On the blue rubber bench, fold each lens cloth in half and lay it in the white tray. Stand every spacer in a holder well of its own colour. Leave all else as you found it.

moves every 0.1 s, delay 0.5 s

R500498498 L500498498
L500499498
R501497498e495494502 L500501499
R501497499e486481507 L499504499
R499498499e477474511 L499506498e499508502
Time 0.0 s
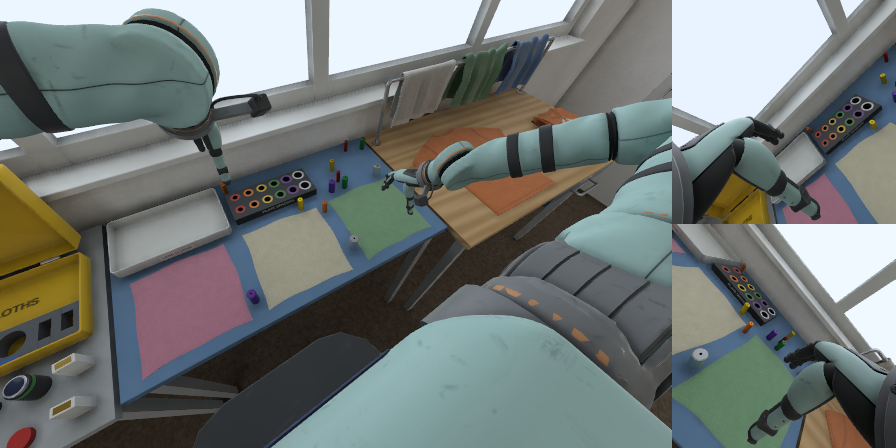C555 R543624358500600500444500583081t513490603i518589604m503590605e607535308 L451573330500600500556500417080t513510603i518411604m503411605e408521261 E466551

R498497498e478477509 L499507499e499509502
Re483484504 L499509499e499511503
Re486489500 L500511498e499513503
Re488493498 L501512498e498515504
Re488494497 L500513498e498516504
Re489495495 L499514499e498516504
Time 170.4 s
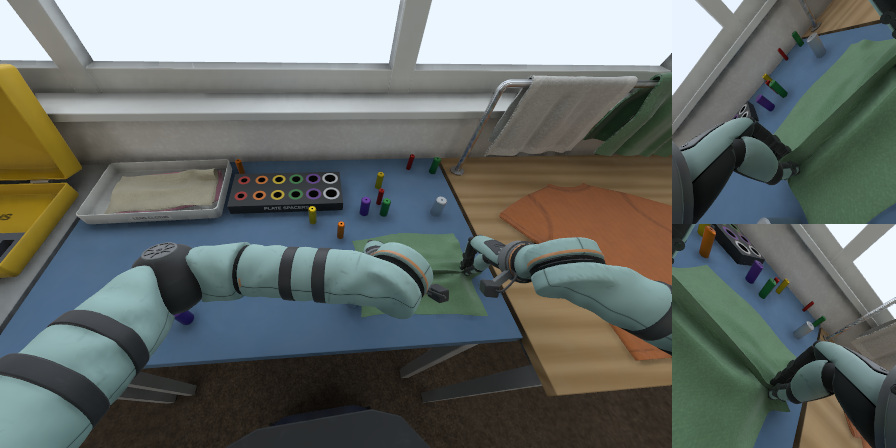C553 R570615311500600500491500600000t512531606i518541605m503540607e631569241 L521615307500600500506500400000t513469605i517457606m503458605e447578284 E492538

R500480504500498500500 L499480504500501500500
R499480504500498500500 L498481504500502500500
R499480504500498500500 L498480504
R499480505500498500500 L498480505500501500500
R499480505501498500500 L499481505500501500500e498481505
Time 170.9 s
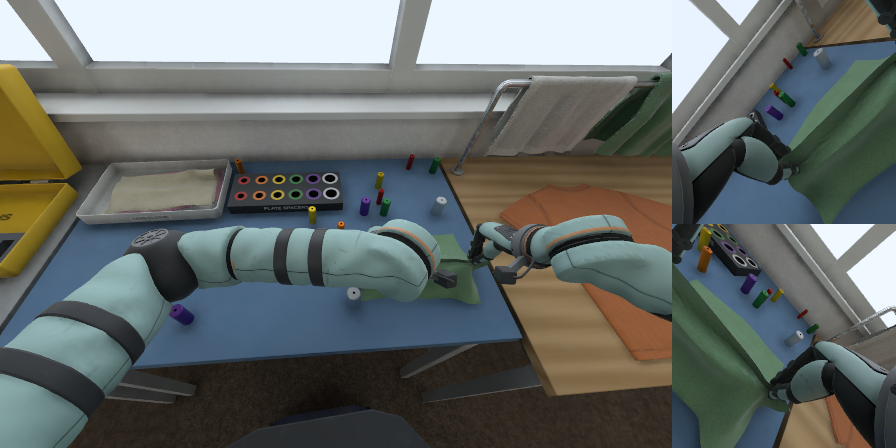C553 R571605313500600500487500599000t512531606i518541605m503540607e633561243 L521606309500600500503500400000t513469605i517457606m503458605e448572286 E492538

R499481505501498500500 L499481505500502500500e496476506
R500481505500498500500 L498481505e497481504
R500482505 L498482504500501499500
R499484504500499500500 L498484504
R499485503500498500500 L498486503500501500500
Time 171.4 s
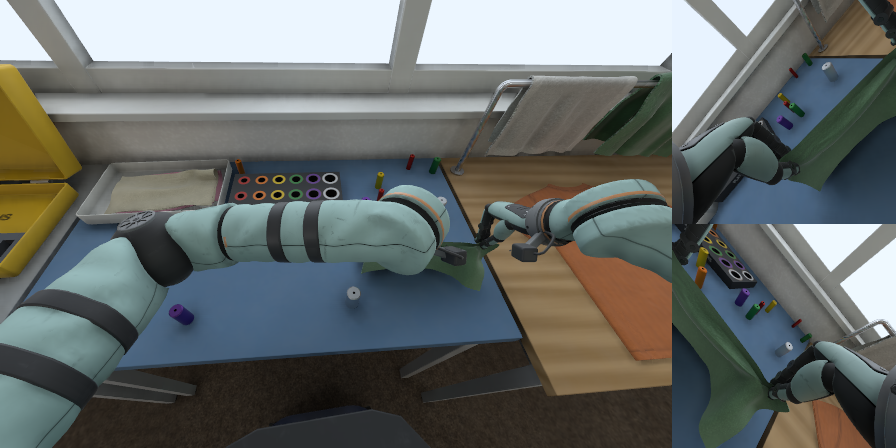C553 R570595316500600500484500599000t512531606i518541605m503540607e632553246 L521595312500600500500500400000t513469605i517457606m503459605e447565289 E492538

R499487502e499497504 L499487502
R500490501500499500500 L499489502
R500492501 L499492501500501500500
R499493500 L499493501
hold
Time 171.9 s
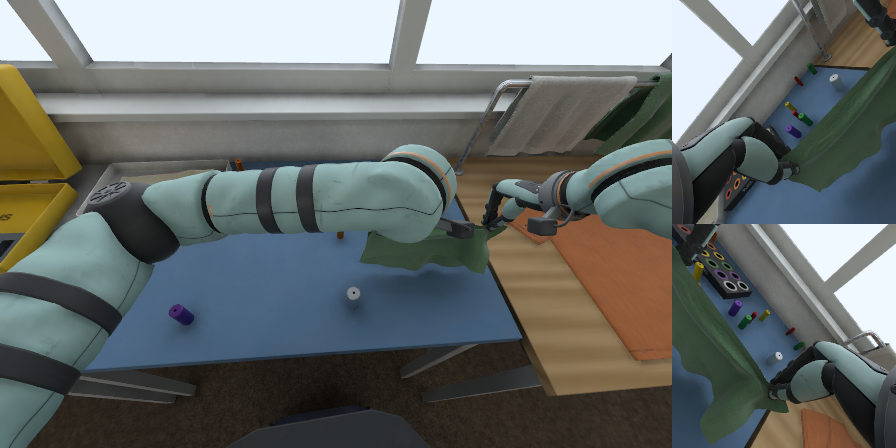C553 R570586319500600500481500598000t512531606i518541605m503540607e632547248 L520587315500600500498500400000t513469605i517457606m503459604e446557290 E492538

hold
R500498499
hold
hold
hold
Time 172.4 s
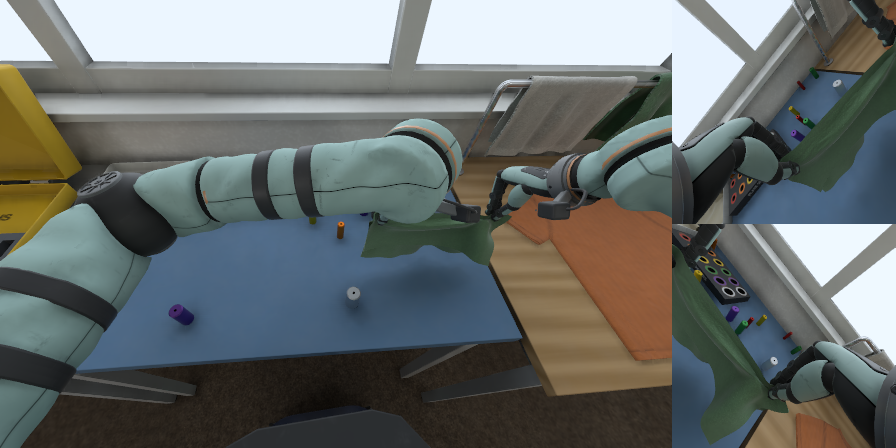C553 R570582320500600500480500598000t512531606i518541605m503540607e631546249 L520583317500600500497500400000t513469605i517457606m503459604e446555290 E492538

hold
hold
hold
hold
hold
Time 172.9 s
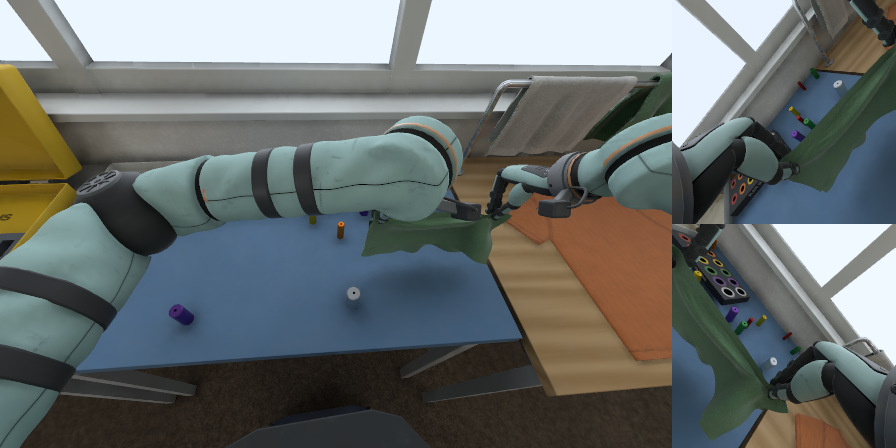C553 R570582321500600500480500598000t512531606i518541605m503540607e631546249 L520583317500600500497500400000t513469605i517457606m503459604e446555290 E492538

hold
B501505500
B502515500
B503526500
B504537500
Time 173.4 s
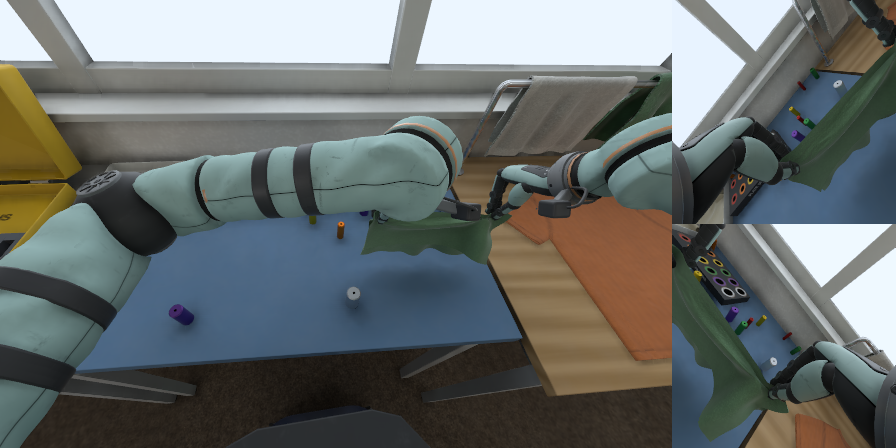C553 R570582321500600500480500598000t512531606i518542605m503540607e631546249 L520583317500600500497500400000t513469605i517457606m503459604e446555290 E492538

B505548500
L496498498 B506555500
B506560500
B507562500
B507562500
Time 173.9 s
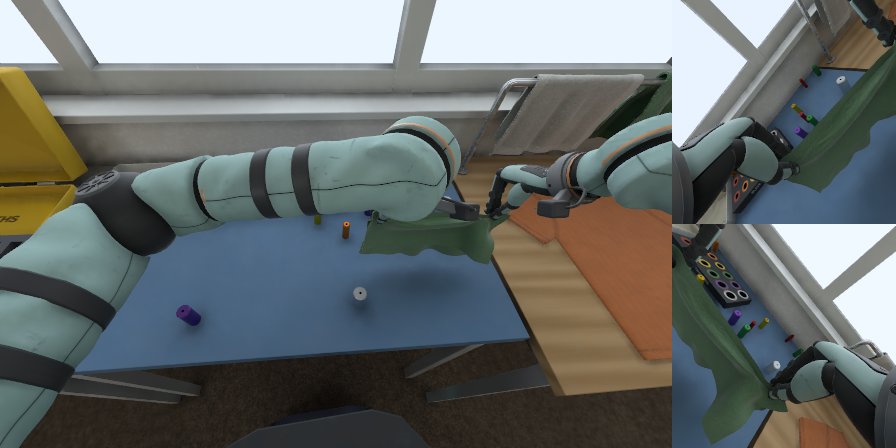C553 R569582320499600500479500598000t512531606i518542605m503540607e627545250 L519583317500600500497500400000t513469605i517457606m503459604e441555290 E492538

B507559501
B506555501
B505548500
B504539500
B503529500
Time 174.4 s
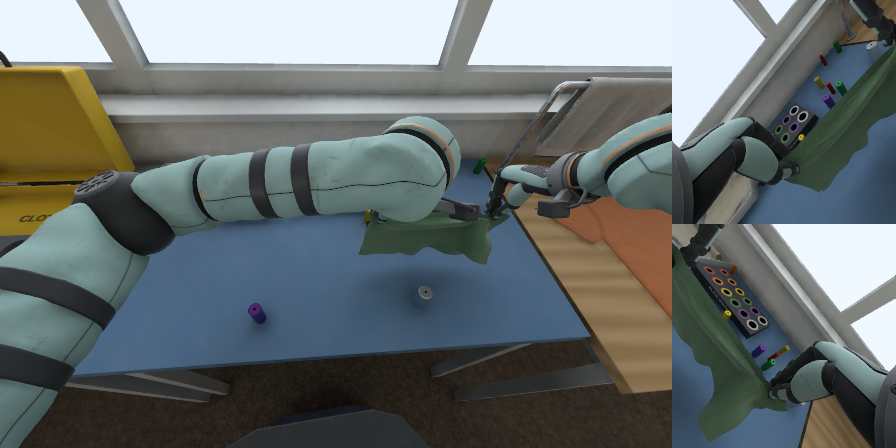C553 R570582321500600500480500598000t512531606i518542605m503540607e628546249 L520583317500600500497500400000t513469605i517457606m503459604e443555290 E492538

B502517500
hold
hold
hold
hold
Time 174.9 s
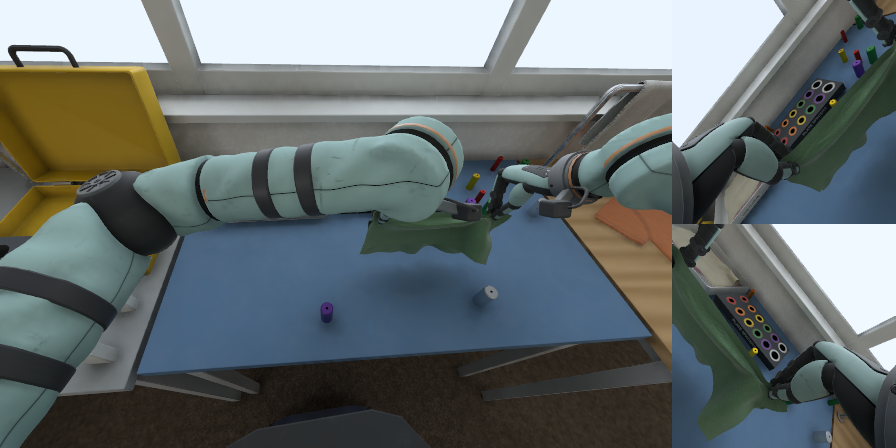C553 R571582321500600500480500598000t512531606i518542605m503540607e632546249 L521582317501600500497500400000t513469605i517457606m503459604e447555290 E492538

hold
hold
hold
hold
hold
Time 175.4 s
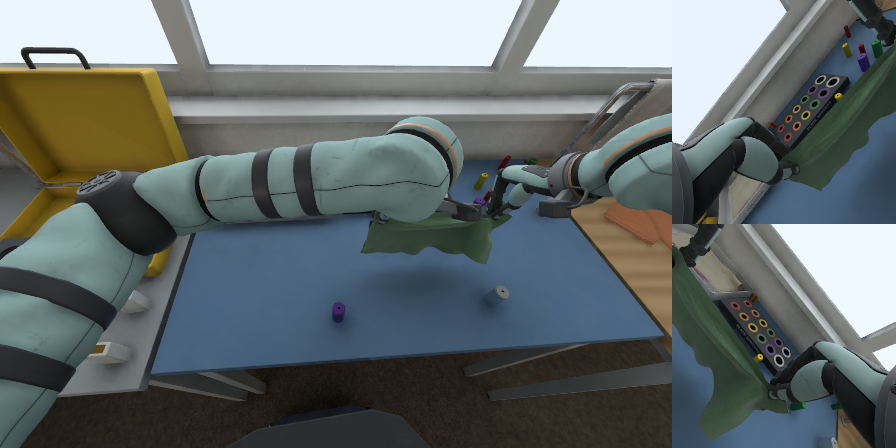C553 R570582321500600500480500598000t512531606i518542605m503540607e631546249 L520583317500600500497500400000t513469605i517457606m503459604e445555290 E492538

hold
hold
hold
hold
hold
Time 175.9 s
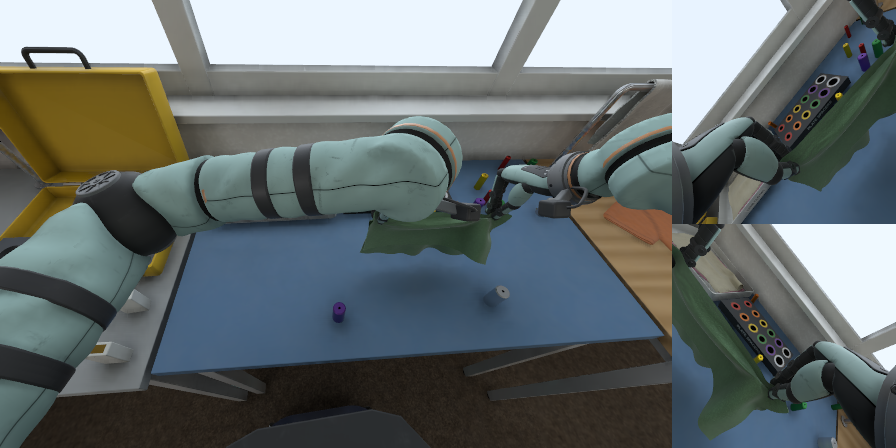C553 R570582321500600500480500598000t512531606i518542605m503540607e631546249 L520583317500600500497500400000t513469605i517457606m503459604e446555290 E492538

hold
hold
hold
R496497499 L496497499
R493495499 L493496499
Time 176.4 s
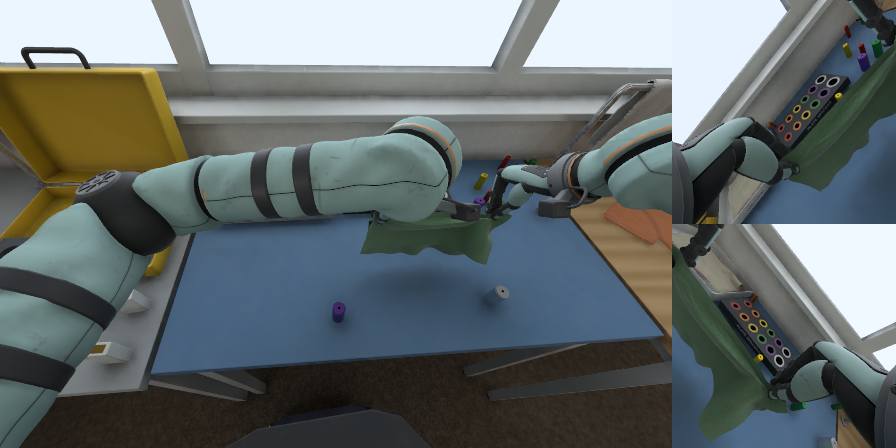C553 R570582321500600500480500598000t512531606i518542605m503540607e631546249 L520583317500600500497500400000t513469605i517457606m503459604e446555290 E492538

R490494499 L489495500
R488494500 L487494500
R487494501 L485494500
R485493501 L483494501
R482493502 L481493503
R479494504500499500500 L478493504
R476494505 L475494504
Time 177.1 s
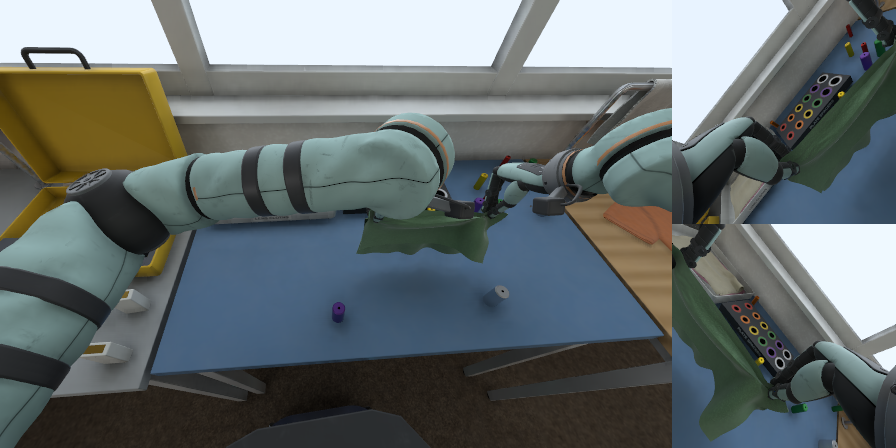C553 R567581321500600500480500598000t512531606i518542605m503540607e630540252 L517581317500600500497500400000t513469605i517457606m503459604e442554290 E492538

R474494505 L473494505e479506497
R471495507 L471495507e478509496
R469496508500499500500 L469496508e476508494
R468497510 L468497510e475508493
R468497510501499500500 L467498510e476510492
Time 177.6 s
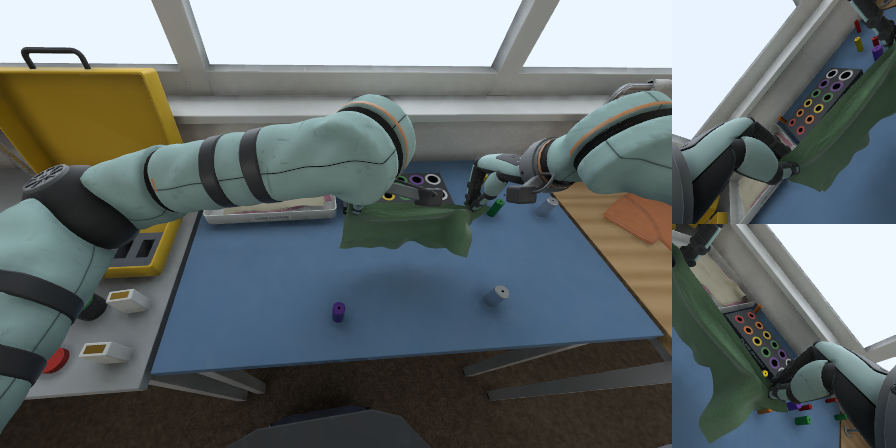C553 R557578323500600500479500598000t512531606i518542605m503540607e625546265 L507579319500600500497500400000t513469605i517457606m503459604e432553290 E492538

R468498510 L466499510
R468498511 L467498511
R467498511 L467497511
R467498511 L467498510
R468498510500499500500 L467498510
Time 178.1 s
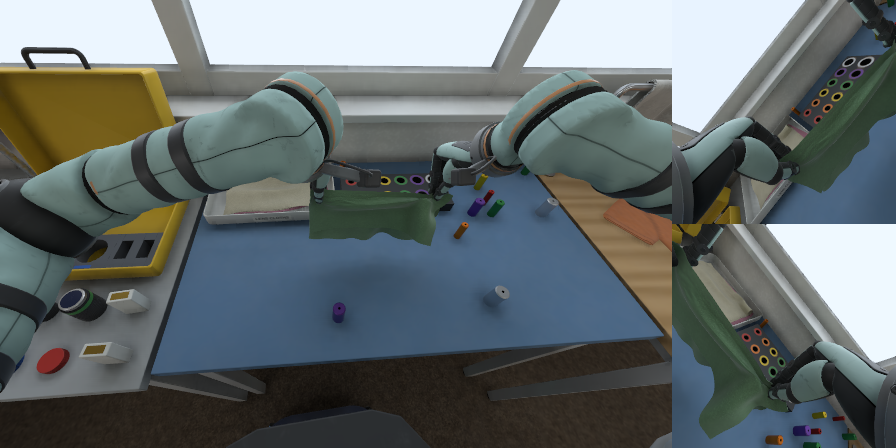C553 R541577328500600499478501598000t512531606i518542605m503540607e613553283 L491577324501600500497500400000t513469605i517457606m503459604e418558286 E492538

R469499510 L468498510e484510489
R470499510 L469498510e486510490
R472499510 L470498509e487508490
R474499509500499501500 L473498509
R476498508e475508508 L475498508
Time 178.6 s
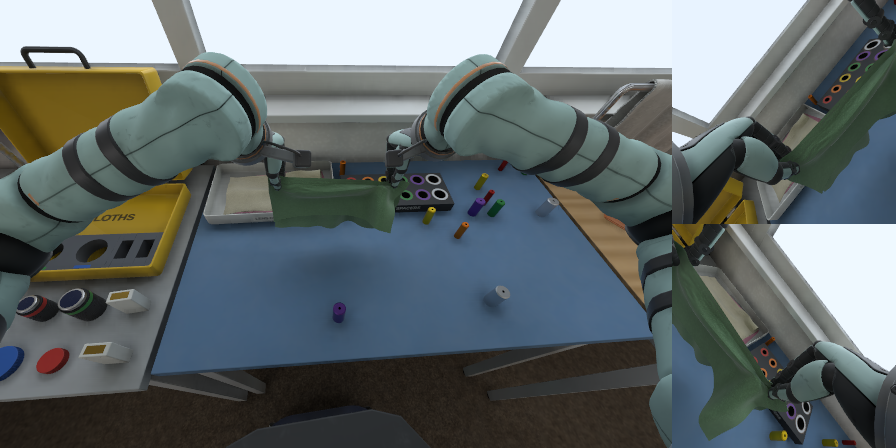C553 R523577334501600500477500597000t512531606i518542605m503540607e596554296 L473577330501600500497500400000t513469605i517457606m503459604e406561280 E492538

R478499507 L477498507
R480499507 L479498506
R482499507501500501500 L481498506
R484499506 L482498506
R486499505 L484498504
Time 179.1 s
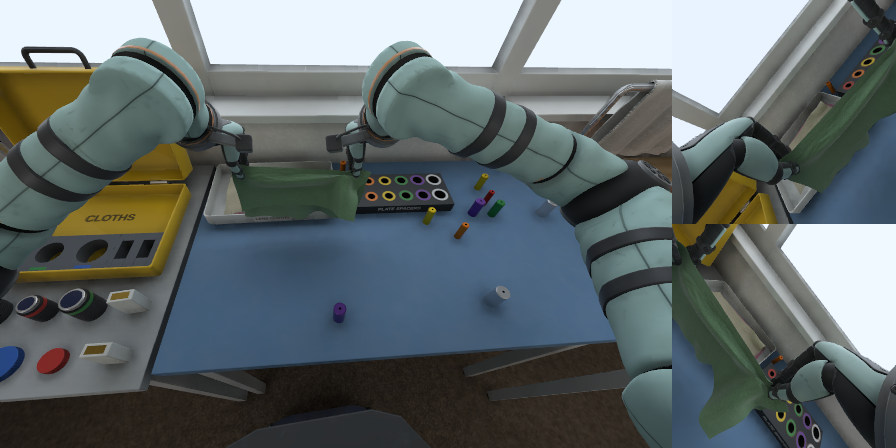C553 R507577340501600500476501597000t512531606i518542605m503540607e581555303 L457577336501600499497499400000t513469605i517457606m503459604e399564275 E492538

R488499504 L486498504
R490499503 L488498503
R491499503 L490498502
R493499503 L492498502
R495500502 L494498502
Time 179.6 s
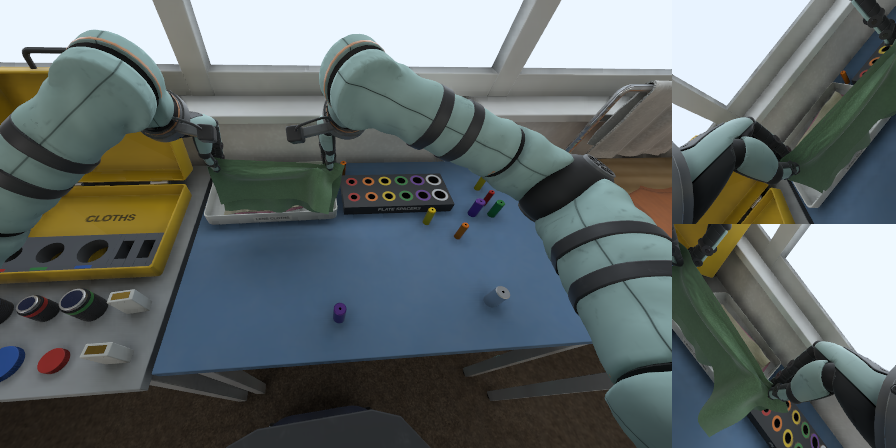C553 R496576344501600500476500597000t512531606i518542605m503540607e570555306 L446577340501600499497499400000t513469605i517457606m503459604e395565271 E492538

L497498500
hold
hold
hold
R502499500
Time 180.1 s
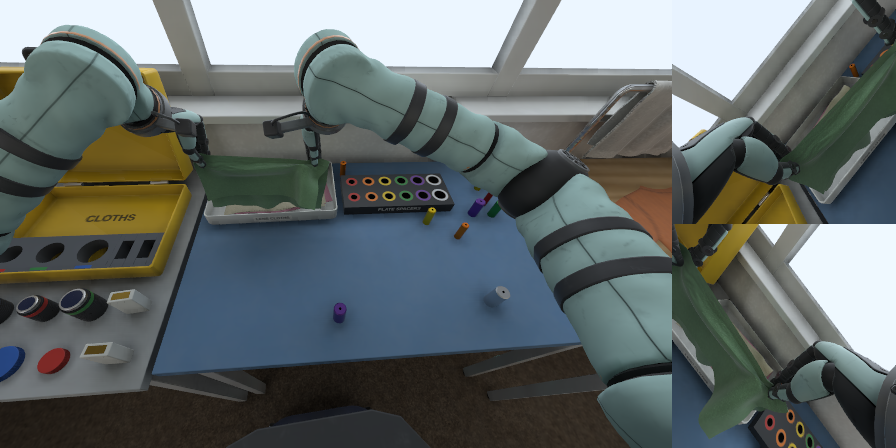C553 R490576346501600501476500597000t512531606i518542605m503540607e565555307 L440577342501600500497500400000t513469605i517457606m503459604e393565270 E492538

hold
hold
hold
hold
hold
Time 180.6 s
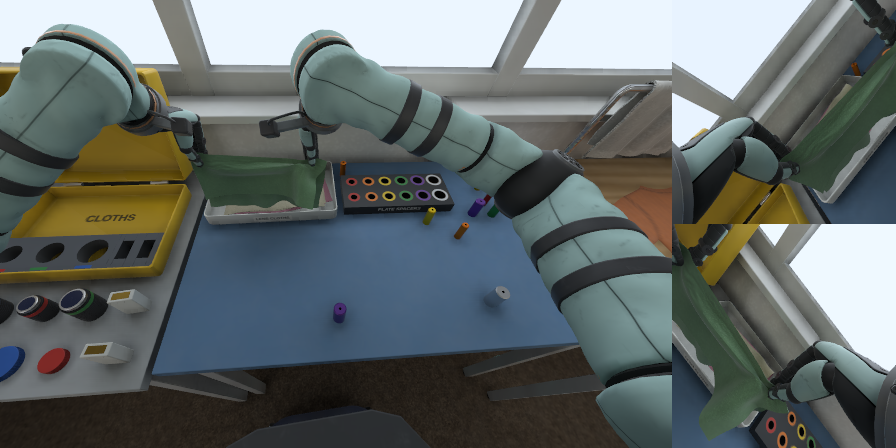C553 R489577346500600501476500597000t512531606i518542605m503540607e565555307 L439577342500600500497500400000t513469605i517457606m503459604e393565270 E492538

hold
hold
hold
R502499499500499500500
hold
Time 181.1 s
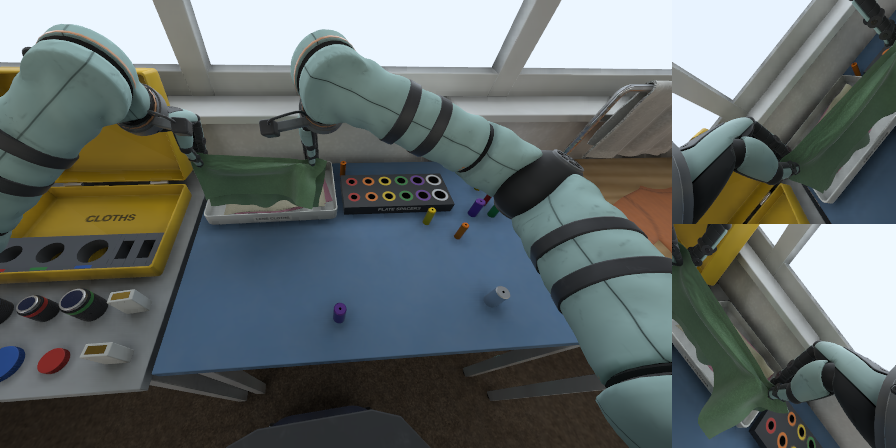C553 R489577346500600501476500597000t512531606i518542605m503540607e565555306 L439577342500600500497500400000t513469605i517457606m503459604e393565270 E492538

L500499499
R502501499 L500501499
R502503499 L501504499
R502505499 L501506499
R502507499 L501507499
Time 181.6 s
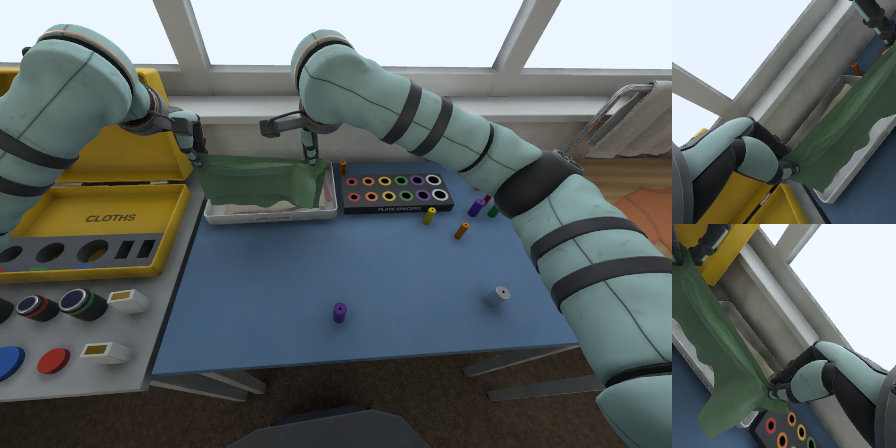C553 R489577346501600501475499597000t512531606i518542605m503540607e565555306 L439577342500600500497500400000t513469605i517457606m503459604e393565270 E492538

R502509499 L500509498
R502510499 L500511498
R502511499 L500512499
R502512499 L501514499
R501512500 L501514499
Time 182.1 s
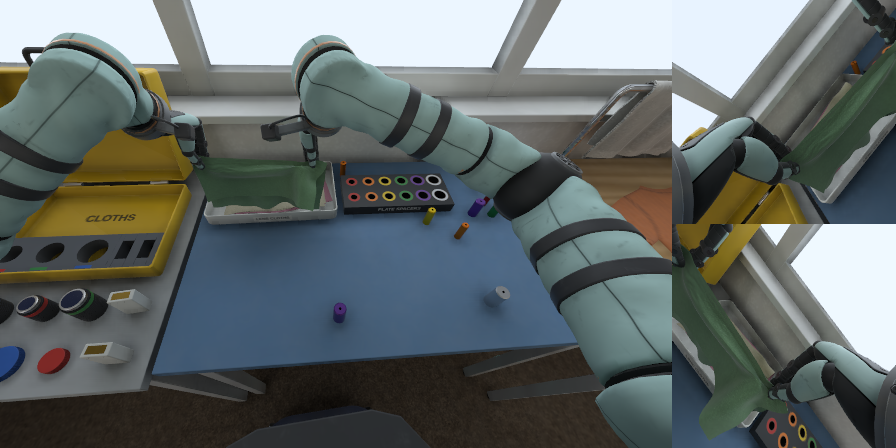C553 R489579346501600501475499597000t512531606i518542605m503540607e565557306 L439580343500600500497500400000t513469605i517457606m503459604e393567269 E492538

R501512500 L500513499
R502511500 L500513499
R502510501 L500513500
R502510503 L500512502
R501509503 L500510503e506511501
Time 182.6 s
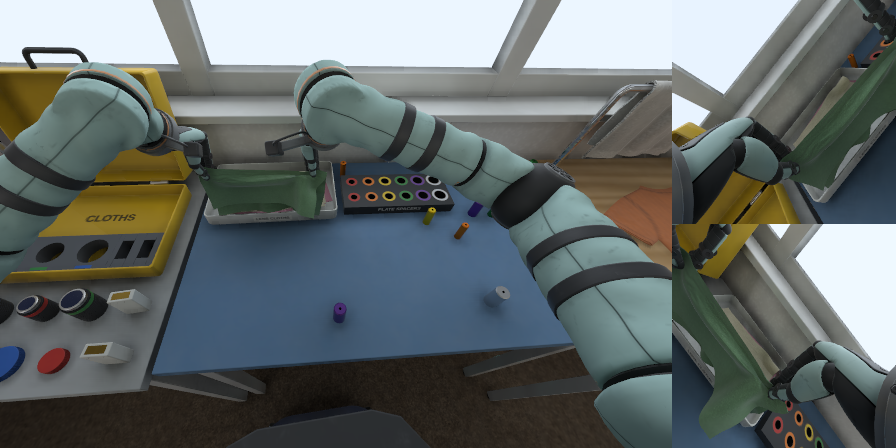C553 R489585346501600501475499597000t512531606i518542605m503540607e566561306 L439587342500600500497500400000t513469605i517457606m503459604e393572267 E492538

R501508503 L500509503
R502507503 L500507503
R502505502 L500505502
R502504501 L501504501
R502502500 L500502501
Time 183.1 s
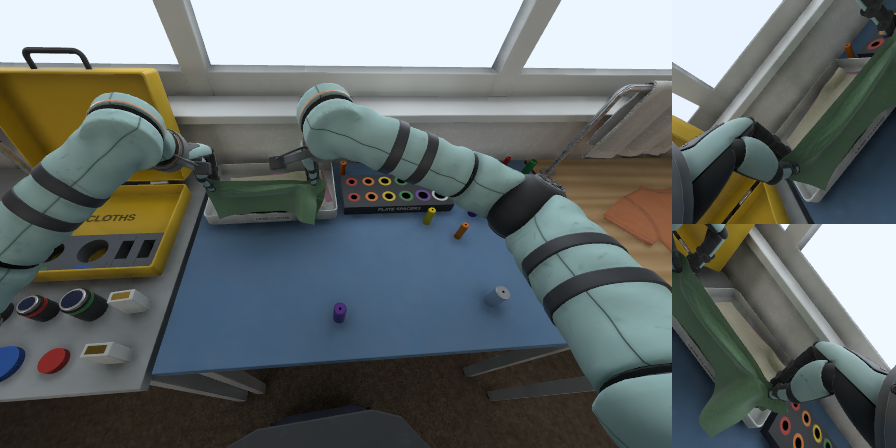C553 R489591348500600501475500597000t512531606i518542605m503540607e566565305 L439595343500600500497500400000t513469605i517457606m503459604e394577266 E492538

R502501500 L500501500
hold
hold
R501499499
hold
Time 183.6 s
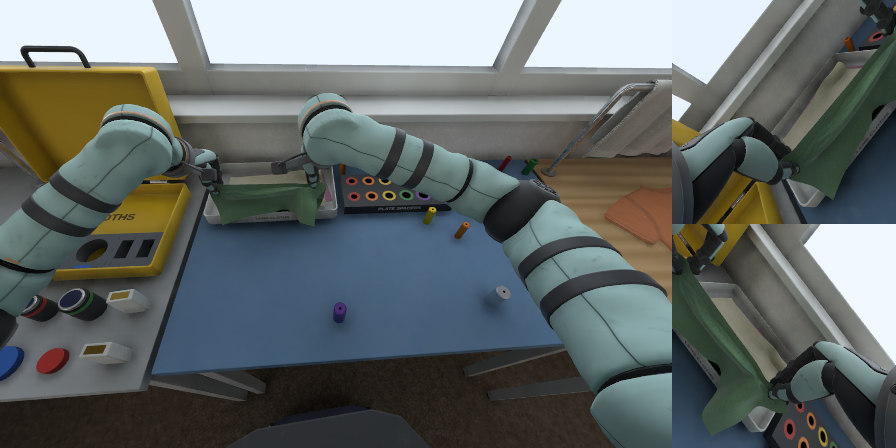C553 R489595349500600501475500597000t512531606i518542605m503540607e566566304 L439599345500600500497500400000t513469605i517457606m503459604e395579266 E492538

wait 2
R502495499 L500495500
R502491500 L500491500
R501487500 L500486500
R501483500 L500482500
R501480501 L500480500
R501479500 L500479500
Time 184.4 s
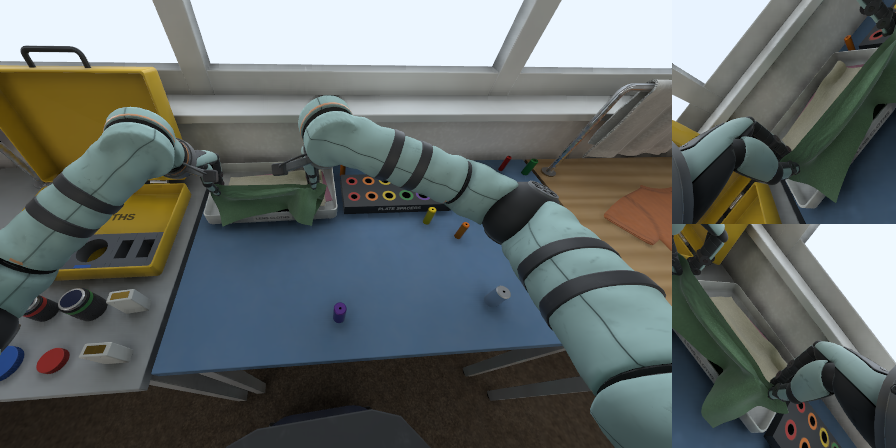C553 R489595349500600501475500597000t512531606i518542605m503540607e565566304 L439599345500600500497500400000t513469605i517457606m503459604e395579266 E492538

R502480500 L500479500
R502482499 L500480499
R502484498 L501484498
R501486498 L501486498
R501489498 L500489498
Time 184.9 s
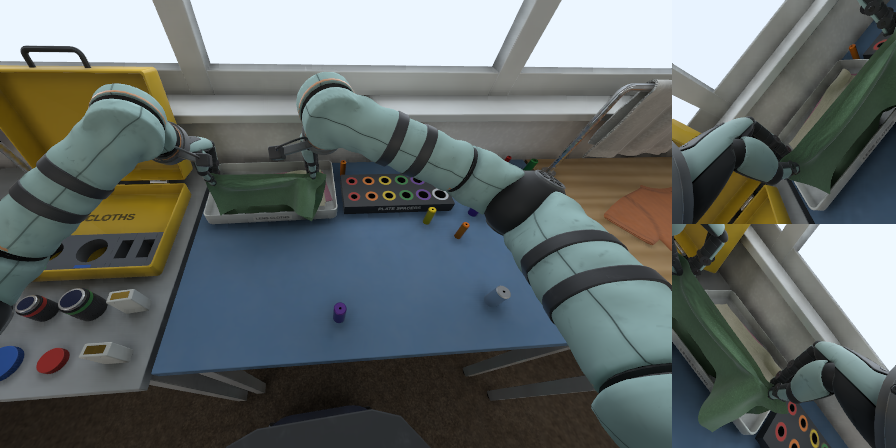C553 R489586350500600500475500597000t512531606i518542605m503540607e565561306 L439590346500600500497500400000t513469605i517457606m503459604e395574268 E492538

R501492499 L500491498
R501495499
hold
L500498499
hold
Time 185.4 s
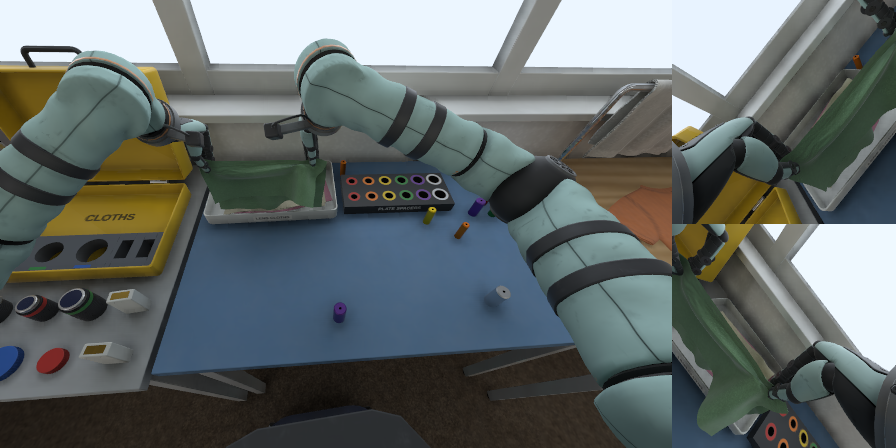C553 R489579350500600501475500597000t512531606i518542605m503540607e564557306 L439583346500600500497500400000t514469605i517457606m503459604e395569270 E492538

hold
hold
hold
hold
hold
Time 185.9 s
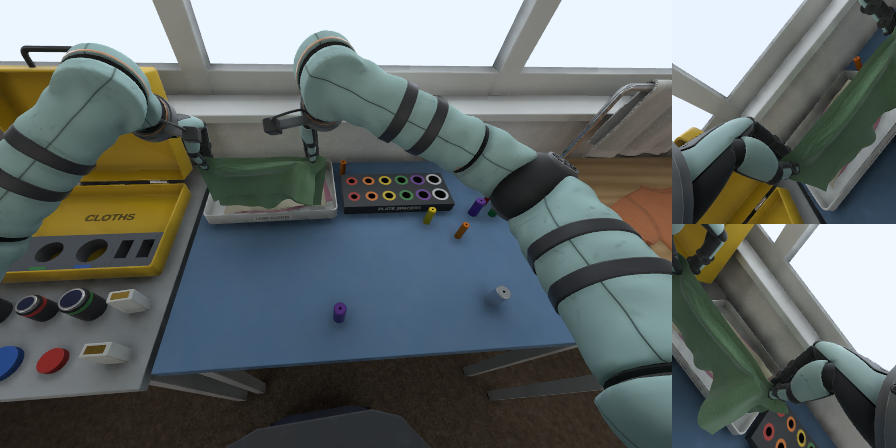C553 R489578350500600501475500597000t512531606i518542605m503540607e564556306 L439582346500600500497500400000t514469605i517457606m503459604e395569270 E492538

hold
hold
R501500499 L501499499
R501502499 L501501499
R501503498 L500503499
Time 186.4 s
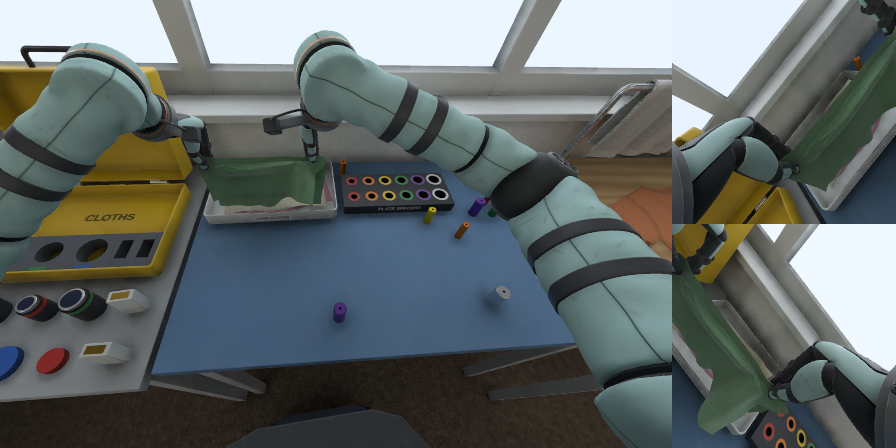C553 R489578350500600501475500597000t512531606i518542605m503540607e564556306 L439582346500600500497500400000t514469605i517457606m503459604e395569270 E492538

R501505498 L500504498
R501507499 L500506498
R502508499 L500508499
R502509499 L501509499
R501510499 L501509499
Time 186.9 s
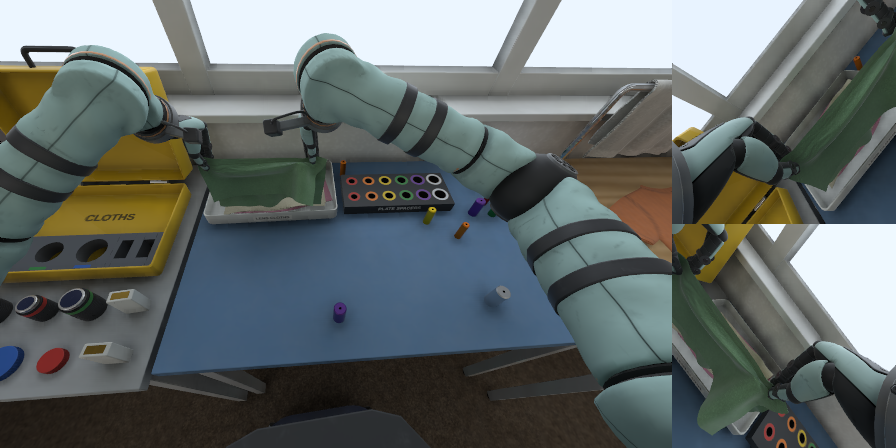C553 R489579350500600501475500597000t512531606i518542605m503540607e564557306 L439583346501600500497500400000t513469605i517457606m503459604e395569270 E492538

R501510499 L500509499
R501510499 L500510499
R501510500 L500510500
R502510501 L500509501
R502509502 L501508502
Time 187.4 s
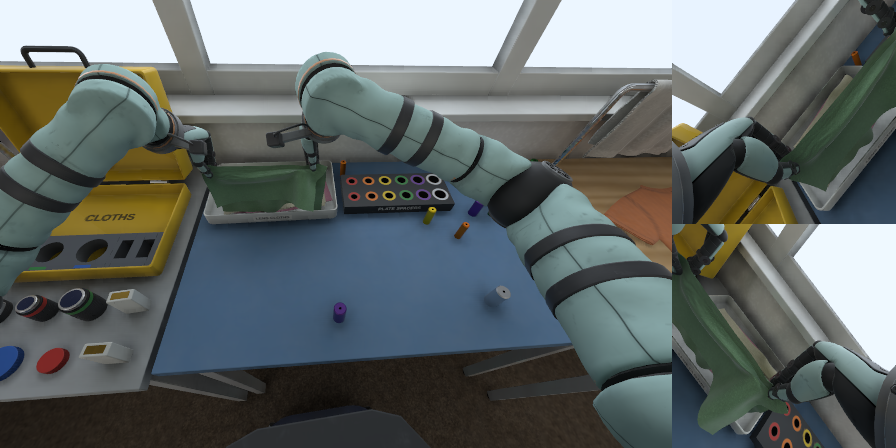C553 R489584350500600500475500597000t512531606i518542605m503540607e564560306 L439588346500600500497500400000t513469605i517457606m503459604e395572269 E492538

R501508503 L500508502
R501508502 L500507502
R501507501 L500506502
R501505501 L500504501
R501504501 L500503501
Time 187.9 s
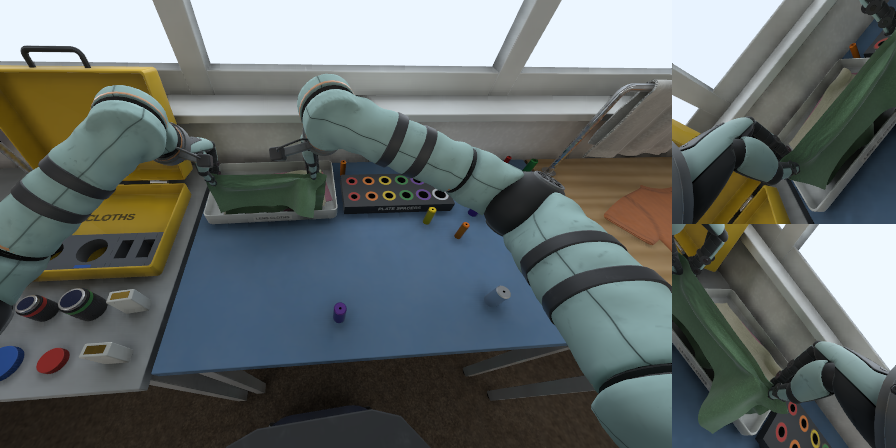C553 R489590351500600501475500597000t512531606i518542605m503540607e565564305 L439594347500600500497500400000t514469605i517457606m503459604e395575268 E492538

R501503500 L500502500
R501502500 L500501500
hold
L501499499
hold
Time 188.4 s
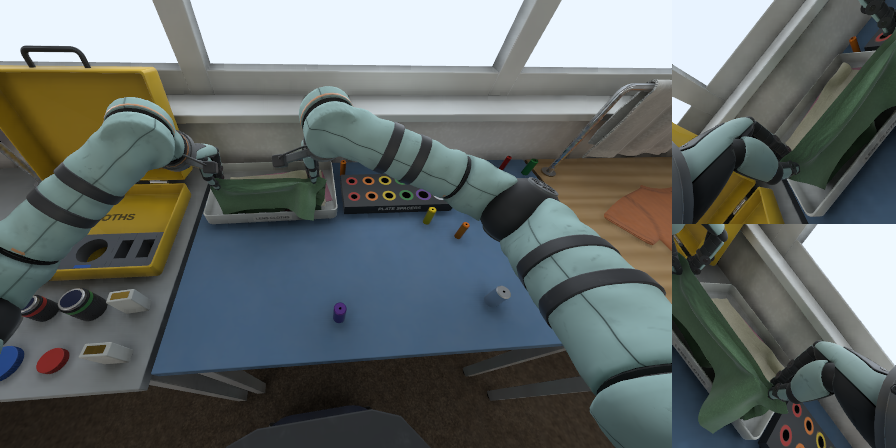C553 R489594352500600500475500597000t512531606i518542605m503540607e564566305 L439598348500600500497500400000t514469605i517457606m503459604e396577268 E492538

hold
hold
hold
hold
hold
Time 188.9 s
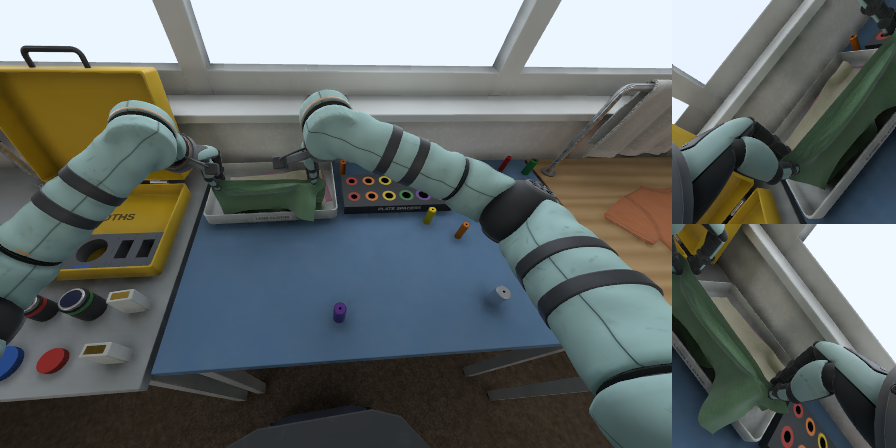C553 R489595352500600501475500597000t512531606i518542605m503540607e564566305 L439599349500600500497500400000t513469605i517457606m503459604e396578268 E492538

R501500500 L500499500
R501501502 L500500502
R501502505 L500502504
R501503507 L500502505
R501504509 L499503506
R501505510 L499504508
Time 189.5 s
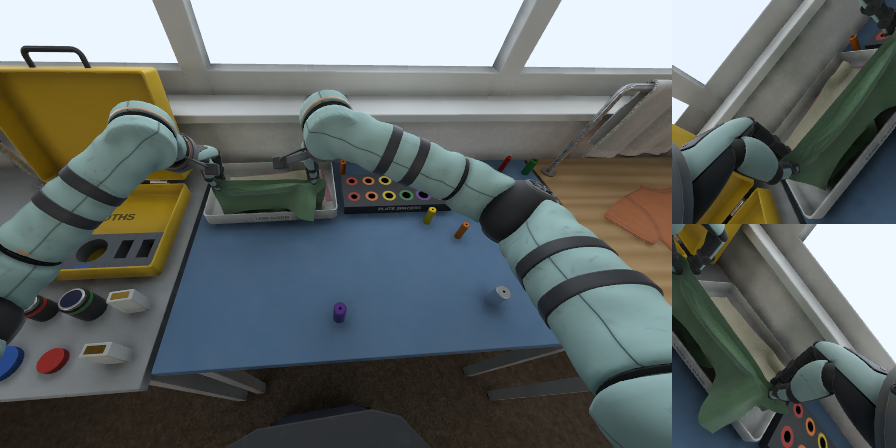C553 R489595353500600501475500597000t512531606i518542605m503540607e564566305 L439599349500600500497500400000t514469605i517457606m503459604e397578268 E492538

R500506511 L500505509
R500508512 L500506509
R500508512 L499506509
R500509511 L500506509
R501509511 L500507508
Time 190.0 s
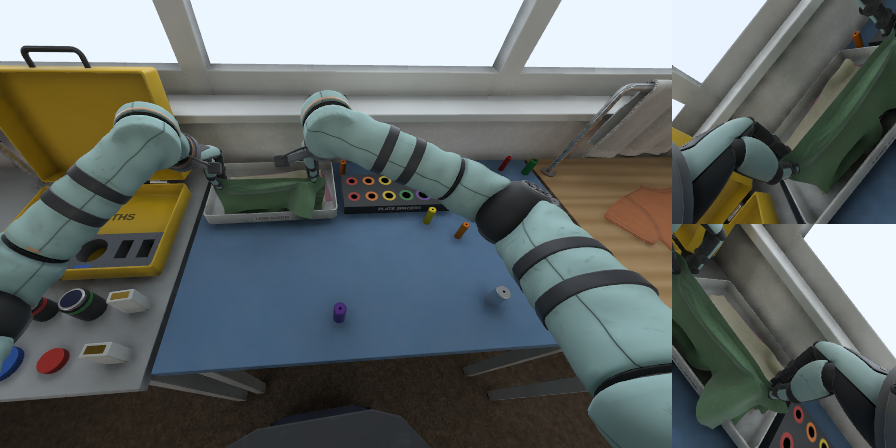C553 R489597357500600500475500597000t512531606i518542605m503540607e562567304 L438601352500600499497499400000t514469605i517457606m503459604e399578269 E492538

R501510511 L499507508
R501510510 L500507508
R501511510 L500508508
R501511509 L500507507
R501510508 L500506507
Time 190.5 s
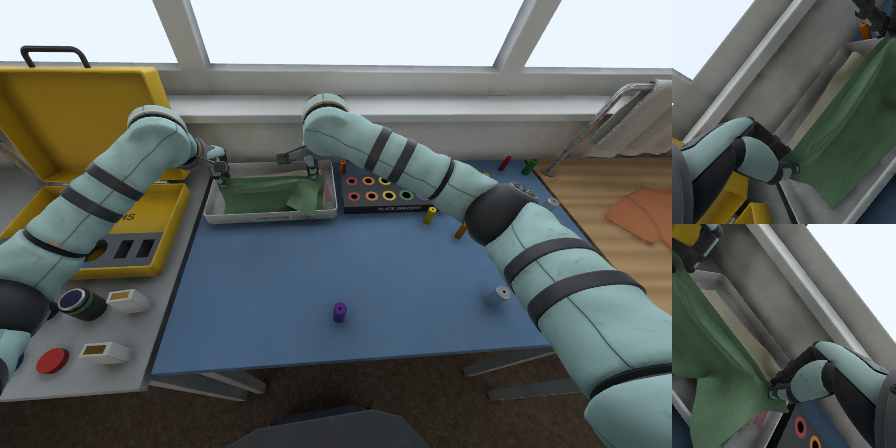C553 R488602364500600500475500597000t512531606i518542605m503540607e559568304 L438605357500600499497499400000t514469605i517457606m503459604e402579271 E492538

R501509507 L500506506
R501507506 L500506505
R501506505 L500504504
R501506504 L500503503
R501505504 L500503503
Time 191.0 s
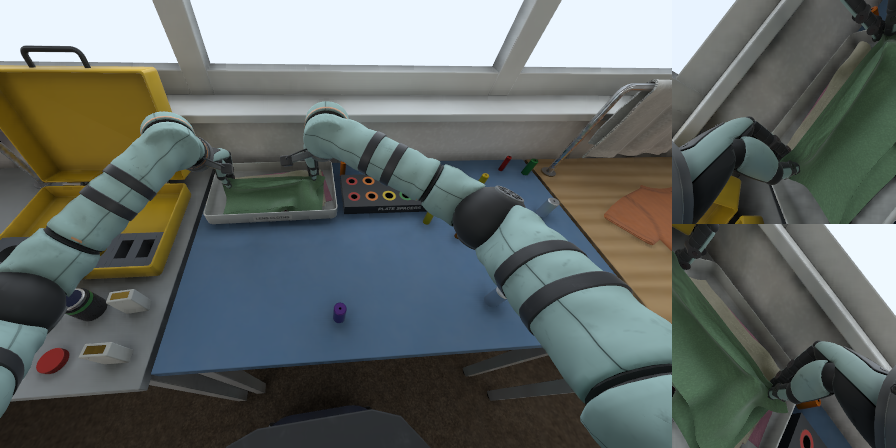C553 R488608370500600500475500597000t512531606i518542605m503540607e555570304 L438611362501600499497499400000t514469605i517457606m503459604e406580273 E492538

R501504503 L500502503
R501503502 L499501502
R501502501 L500500501
hold
hold
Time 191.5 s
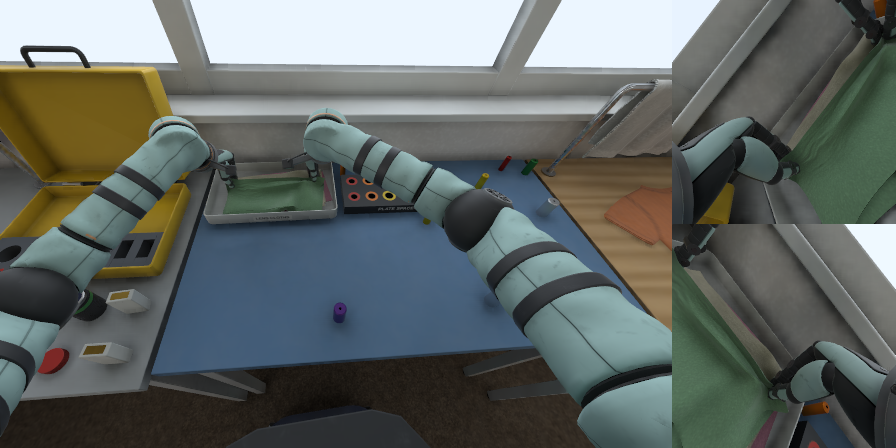C553 R488613373500600500475500597000t512531606i518542605m503540607e552570303 L437614365501600499497499400000t514469605i517457606m503459604e408580274 E492538

hold
R502499500t501513496i499495498m501496497 L500498499t500491498i500506498m501500500
R502499501t501505498i500503500m501504498 L500498500t499498499i500499500m500494501
R501498502t500496498i500510500m501514500 L500498502t499506500i500490500m500488501
R501498502t500492498i500513500m501514499 L500498502t499508500m500487501
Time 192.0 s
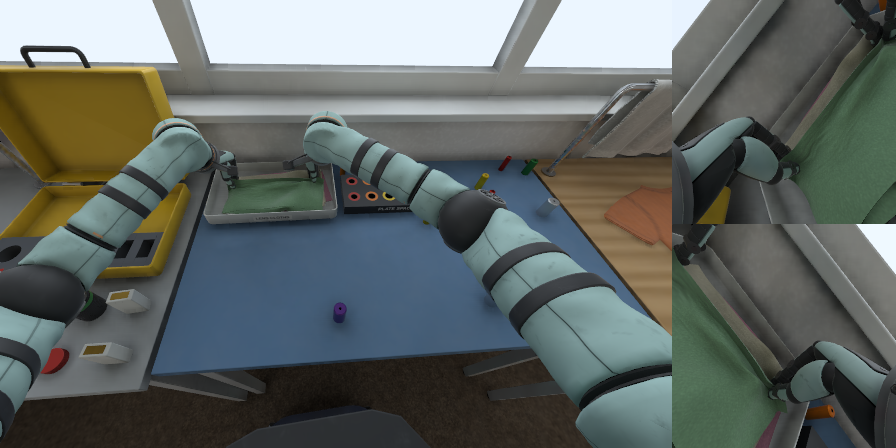C553 R487614375500600500475500597000t512531606i518542605m503540607e551570303 L437615367500600500497500400000t514469605i518457606m503459604e409580275 E492538

R501498502t500490499i500513499m500512500 L501497502t499509499i500487498m500490500
R500498502t500493500i500509499m500505499 L501497503t500505500i500492499
R500498503t500497500i500503500 L501497504t500502500i500496500
R500497504 L501496504
R501495504 L500494504501499500500i500501500
R501492503 L500493504
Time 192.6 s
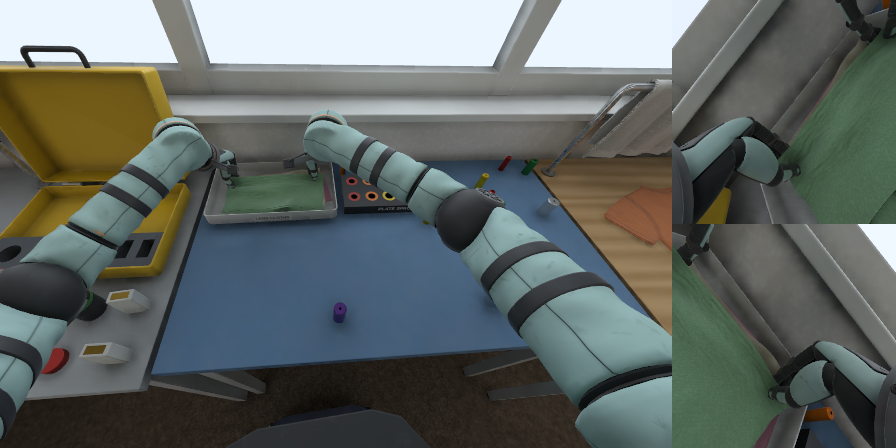C553 R488614376500600500475500597012t513527604i518550606m504552606e549570303 L437615368500600500497500400012t513474605i518450606m503448605e410579276 E492538

R500489502 L500490503
R501487500 L501486501
R501484497 L501483498
R501481495 L501481495
R502479493 L501479492
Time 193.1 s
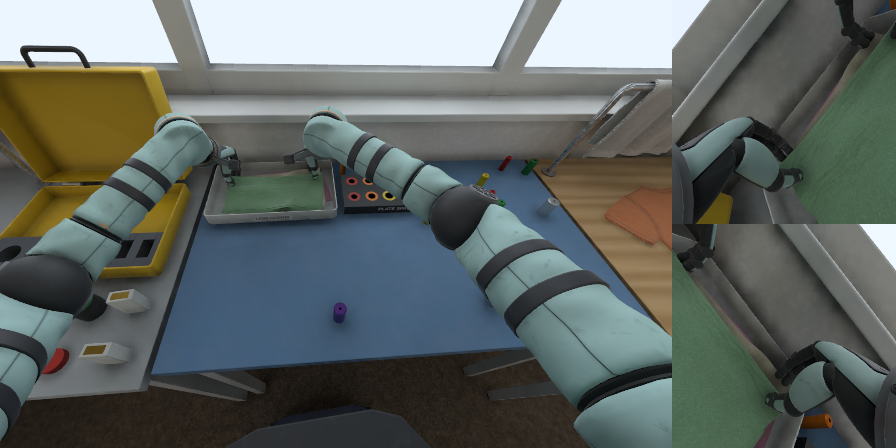C553 R487613379500600500475500597021t513523604i518556605m504555605e546568303 L437614371500600500497500400020t513477605i518444605m503444605e412577277 E492538

R502479491 L501480491
R501487493 L501487494
R501495497
L500498499
hold
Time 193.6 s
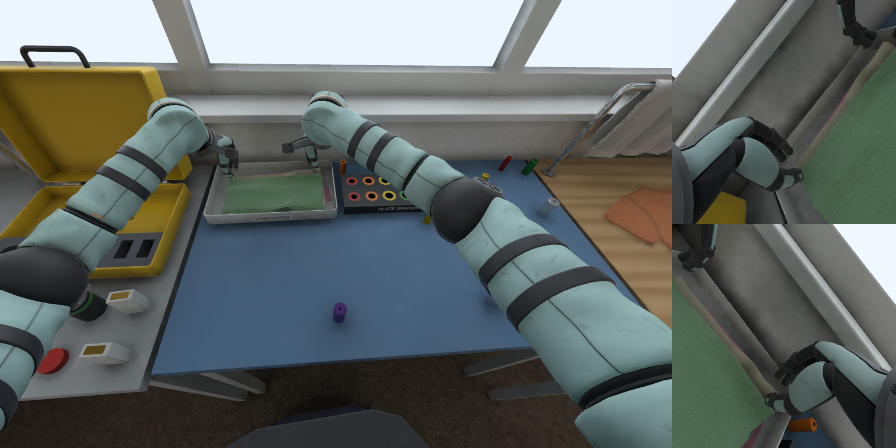C553 R487606379500600501475499597021t513523604i518556605m504555605e548565304 L437606371500600500498500400020t513477605i518445605m503444605e410574278 E492538

hold
hold
L501497498
R502498497 L502497498
hold
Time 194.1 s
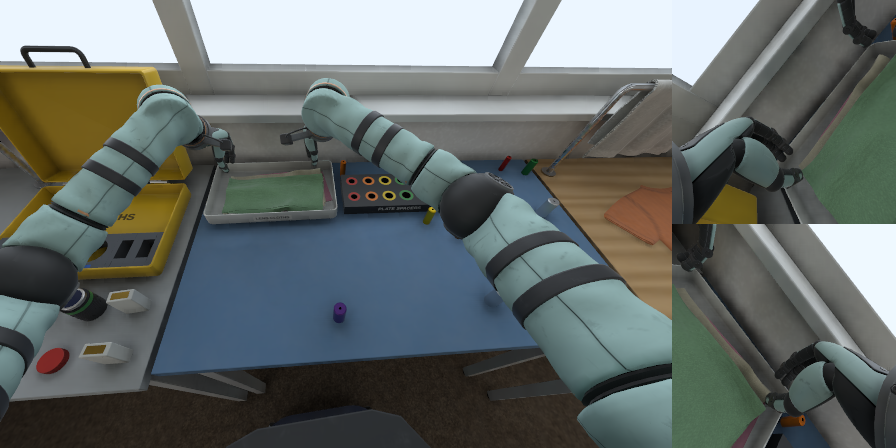C553 R487602377500600501475500597021t513523604i518556605m504555605e549564305 L437602369500600500497500400020t513477605i518445605m503444605e409574278 E492538

hold
hold
R501499498 L500494496
R501501498500501500500 L500489493
R501503498 L500484490
R501504498 L501482487
